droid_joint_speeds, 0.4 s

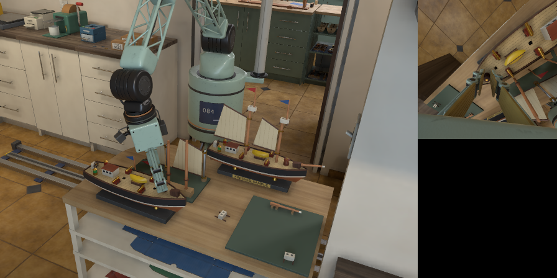R joints 8 50 85 13 52 48, 885 -54 934, -9 19 -98, -90 -44 0, 19. Torso joints 157. Base. Camera 1814 217 1635, -87 -12 -49, -16 99 4

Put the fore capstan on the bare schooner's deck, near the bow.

[0.03, -0.07, 0.17, 0.14, -0.23, 0.61, 1.00, 0.000, 0.000, 0.000, 0.000]
